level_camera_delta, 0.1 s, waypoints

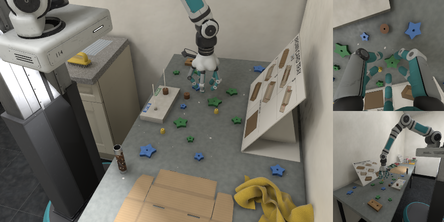R 110 678 975, -1 100 0, 100 1 1, 54, tips 0 -35 147, 33 -11 147, 21 28 147, -20 28 147, -33 -11 147. Base. Camera 1568, -5 64 77, 100 7 0

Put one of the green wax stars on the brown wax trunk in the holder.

R535526490500506499501t500500500i500500500m501500500r500501500l500500500 B501500500
